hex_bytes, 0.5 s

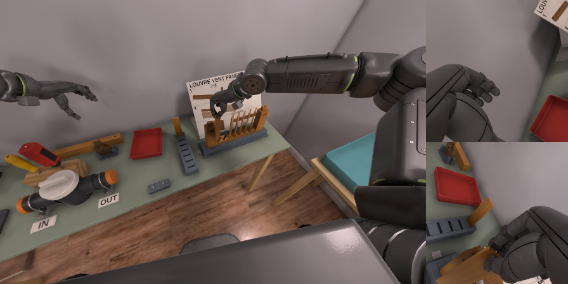R 18 364 411, -5 100 0, -84 -4 54, 0, tips 12 33 104, 20 45 106, 5 45 105, -9 35 47, -18 35 43. L -411 291 369, 5 98 17, -26 18 -95, 66, tips 12 0 104, 18 -78 106, 3 -79 105, -11 -79 102, -23 -80 90. Base. Head -10 52. Camera 1432, 0 79 61, 100 0 0

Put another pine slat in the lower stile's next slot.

5207C79D77CD813651FFF8008008008008008008008008008008008008008008007FE7FD8038008008002EF800800800800800800800800800800800800800800800800800800800800
